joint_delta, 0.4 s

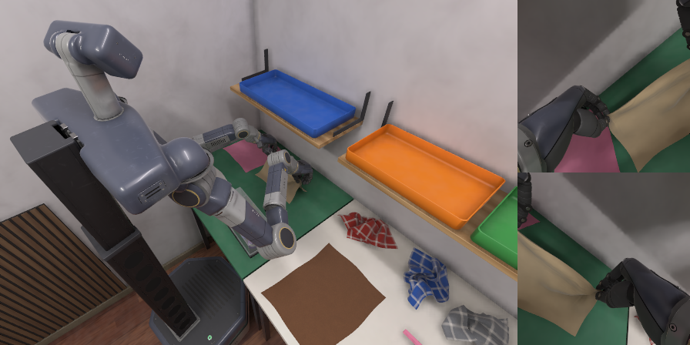R joints 53 44 -84 94 14 -67 48, 556 -213 96, 8 -1 -100, 98 -16 8, 0, tips 15 38 126, 21 51 126, 4 51 127, -13 47 122, -28 49 109. L joints -1 37 -35 71 7 -63 21, 603 -6 94, 8 -2 -100, -96 28 -8, 0, tips 15 -46 121, 21 -58 125, 4 -56 124, -13 -53 122, -28 -55 109. Torso joints 601. Base. Camera -118 -653 915, 50 51 -69, 67 -74 -6

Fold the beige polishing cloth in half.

R538492488559486473494500t502525491i498486494m501492496r500500500l500501500 L503480497561482470511500t501491496i499511496m500500499r500499500l500500500 B500500500
